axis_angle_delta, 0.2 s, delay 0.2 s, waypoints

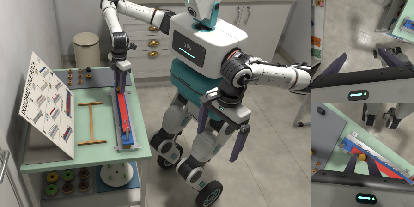R 379 -186 90, 0 0 -100, 2 100 0, 38. L 430 449 300, 0 0 -100, 0 -100 0, 128. Base. Camera 998 816 972, -50 -59 -64, -79 61 6

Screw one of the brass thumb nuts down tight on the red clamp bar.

right position: 0.0 0.0 0.0; rotation: -0.87 -0.48 0.07 0.5; gripper: 1.8
left position: 0.0 0.0 0.0
base: 0.0 0.0 0.0
